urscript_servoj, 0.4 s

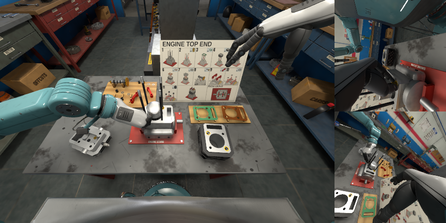R joints 82 50 -24 117 99 -103 4, 433 -218 327, 0 0 -100, 50 87 0, 96, tips 15 -12 123, 21 106 124, 4 106 125. L joints 70 56 -65 139 75 -53 -45, 399 81 135, 51 -21 -84, 37 93 -1, 1, tips 15 -35 124, 16 -57 125, 7 -45 63. Torso joints 212. Base. Head 0 55. Camera 181 0 494, 57 0 -82, 0 -100 0
servoj([1.4377, 0.8658, -0.4248, 2.0448, 1.7347, -1.8022, 0.0658]) # right
rq_move(0) # right
set_thumb([0.015, -0.012, 0.123]) # right
set_index([0.021, 0.106, 0.124]) # right
set_middle([0.004, 0.106, 0.125]) # right
servoj([1.2213, 0.9757, -1.1327, 2.4211, 1.3080, -0.9233, -0.7899]) # left
rq_move(253) # left
set_thumb([0.015, -0.035, 0.124]) # left
set_index([0.016, -0.057, 0.125]) # left
set_middle([0.007, -0.045, 0.063]) # left
set_torso([0.212])
set_base([0.000, 0.000, 0.0000])
set_head([0.0014, 0.9589])

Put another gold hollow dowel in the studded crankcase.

servoj([1.2224, 0.9629, -1.1360, 2.4126, 1.3025, -0.9277, -0.7869]) # left
rq_move(255) # left
set_thumb([0.016, -0.043, 0.122]) # left
set_index([0.017, -0.048, 0.123]) # left
set_middle([0.006, -0.045, 0.063]) # left
set_base([0.000, 0.000, 0.0001])
set_head([-0.0007, 0.9600])
